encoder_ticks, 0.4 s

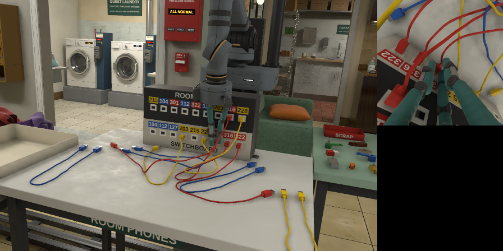R joints -26 31 39 139 -7 12 96, 410 46 67, -14 0 -99, 98 -16 -14, 18. Torso joints 853. Base. Camera 1434 292 396, -92 -30 -26, -32 94 5
1752,2401,2491,3630,1964,2182,3138,18,853,0,0,2048

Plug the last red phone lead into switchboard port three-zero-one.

1756,2393,2495,3612,1962,2202,3133,10,853,0,0,2048
